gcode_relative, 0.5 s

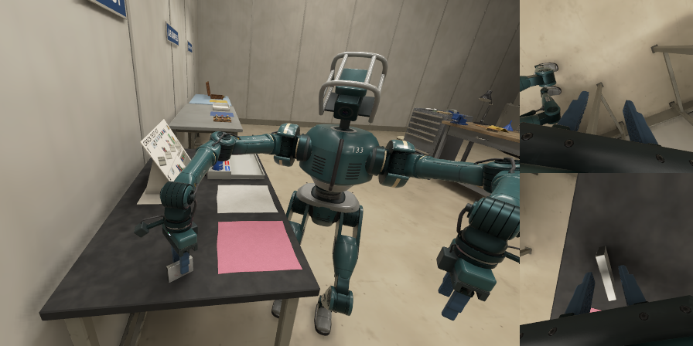R 613 -351 45, 2 0 -100, -50 -86 -1, 38. L 552 265 132, -1 0 -100, 98 -19 -1, 54. Base. Camera 1023 -28 541, -88 -27 -40, -32 94 8

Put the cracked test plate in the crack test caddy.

T1 G91 G1 X0.1 Y0.0 Z0.3 A0.0 B0.0 C0.0 S0.0
